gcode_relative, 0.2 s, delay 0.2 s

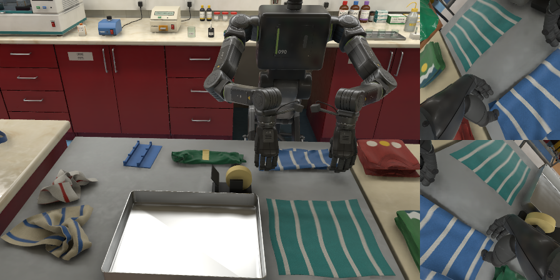R 576 -126 841, -40 0 -92, 91 6 -40, 36, tips 14 21 124, 21 72 125, 4 72 126, -12 73 122, -28 75 109. L 576 88 842, -40 0 -92, -92 5 40, 36, tips 15 -22 124, 21 -72 125, 4 -72 125, -12 -73 122, -27 -75 110. Base. Camera 1604 -273 1520, -86 -5 -51, -5 100 0

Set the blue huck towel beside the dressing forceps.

T1 G91 G1 X-0.3 Y0.5 Z13.4 A-0.4 B-3.9 C2.3 S38.3
T1 M100 (little) 0.9 1.6 0.0
T2 G91 G1 X0.6 Y0.0 Z9.1 A0.5 B-2.4 C0.0 S38.1
T2 M100 (index) 0.0 -1.0 0.0
